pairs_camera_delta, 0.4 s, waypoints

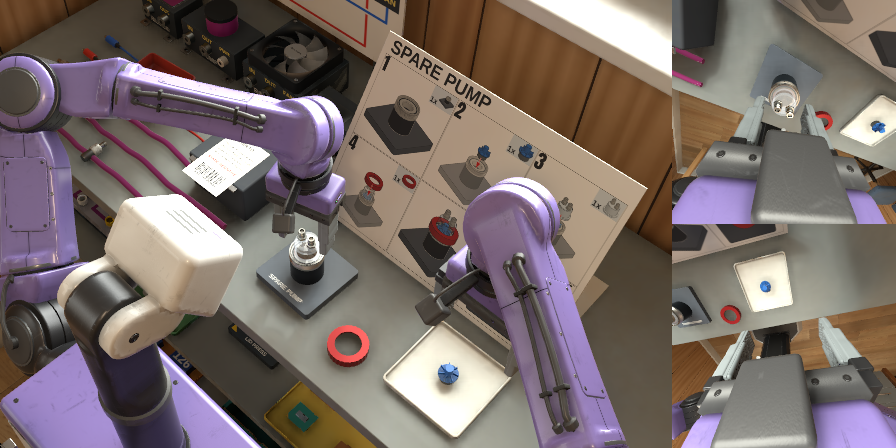R 164 126 991, -2 61 79, 72 56 -41, 94. L -41 14 1208, -2 61 79, 89 37 -27, 54. Base. Camera 1076, 2 -61 -79

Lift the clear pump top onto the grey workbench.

R: position x=+0 y=+0 z=+0 | L: position x=+0 y=+16 z=+20 rotation rx=-0.1 ry=+0.0 rz=+0.0 | base forward=+0 left=+0 turn_left=+0.0
